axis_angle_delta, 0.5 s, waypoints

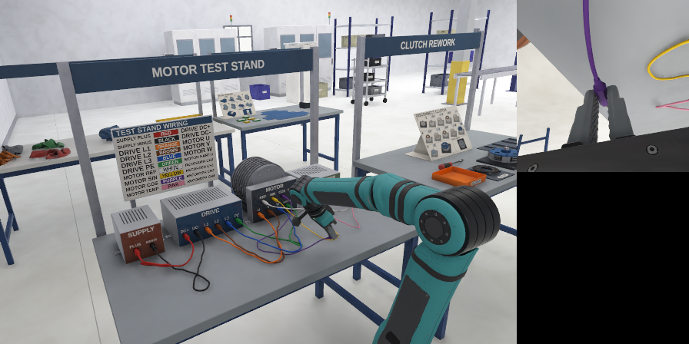R 425 -137 75, -9 -48 -87, 99 -16 -1, 12. Base. Camera -438 643 735, 82 -46 -33, -51 -86 -5

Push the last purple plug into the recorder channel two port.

position: 4.7 -13.1 4.3; rotation: -0.01 -0.02 1.00 36.5; gripper: 0.0
base: 0.0 0.0 0.0
